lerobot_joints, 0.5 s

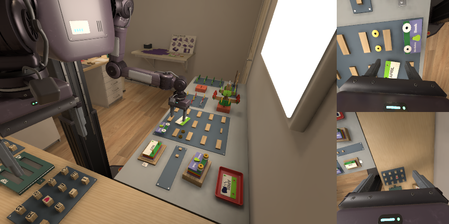R joints -27 128 17 123 -59 20 143, 398 -322 365, 0 0 -100, 0 -100 0, 110. L joints -14 -4 13 102 7 -87 67, 363 302 74, 0 0 -100, -100 3 0, 68. Torso joints 939. Base. Camera 702 -410 595, -42 74 -53, 86 51 3
{"right_j1.pos": -26.6, "right_j2.pos": 127.6, "right_j3.pos": 17.4, "right_j4.pos": 122.5, "right_j5.pos": -59.5, "right_j6.pos": 20.1, "right_j7.pos": 142.7, "right_grip.pos": 100, "left_j1.pos": -14.3, "left_j2.pos": -4.2, "left_j3.pos": 13.5, "left_j4.pos": 102.3, "left_j5.pos": 7.2, "left_j6.pos": -87.1, "left_j7.pos": 66.8, "left_grip.pos": 62, "t1.pos": 938.7, "forward.pos": 0.0, "left.pos": 0.0, "turn_left.pos": 0.0}

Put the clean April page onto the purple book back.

{"right_j1.pos": -26.5, "right_j2.pos": 127.5, "right_j3.pos": 17.3, "right_j4.pos": 122.6, "right_j5.pos": -59.5, "right_j6.pos": 20.1, "right_j7.pos": 142.6, "right_grip.pos": 100, "left_j1.pos": -8.4, "left_j2.pos": -4.5, "left_j3.pos": 25.8, "left_j4.pos": 92.8, "left_j5.pos": 1.4, "left_j6.pos": -83.1, "left_j7.pos": 56.7, "left_grip.pos": 62, "t1.pos": 938.7, "forward.pos": 0.1, "left.pos": 0.0, "turn_left.pos": 0.0}
